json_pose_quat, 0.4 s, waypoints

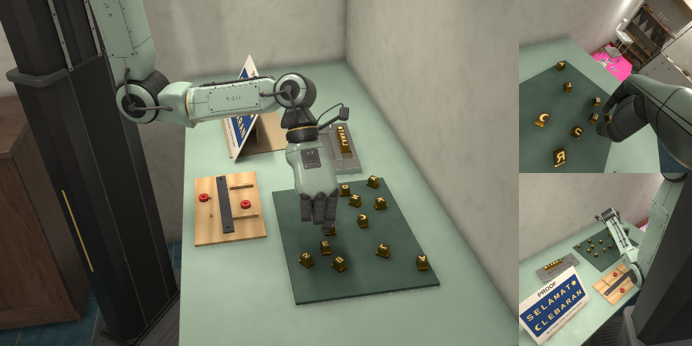R 514 -3 84, -1 1 -100, 62 -79 -1, 13, tips 19 34 148, 20 79 150, 8 52 89, -14 49 80. Base. Camera 847 -740 757, -45 70 -56, 87 49 -8
{"arm": {"position": [0.514, -0.003, 0.084], "rotation": [0.005, -0.945, -0.328, 0.003], "gripper": 0.013, "thumb": [0.019, 0.034, 0.148], "index": [0.020, 0.079, 0.150], "middle": [0.008, 0.052, 0.089], "ring": [-0.014, 0.049, 0.080]}, "base": [0.000, 0.000, 0.000]}

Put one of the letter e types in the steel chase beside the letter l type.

{"arm": {"position": [0.519, -0.021, 0.068], "rotation": [0.001, -0.955, -0.296, 0.000], "middle": [0.008, 0.051, 0.088]}}
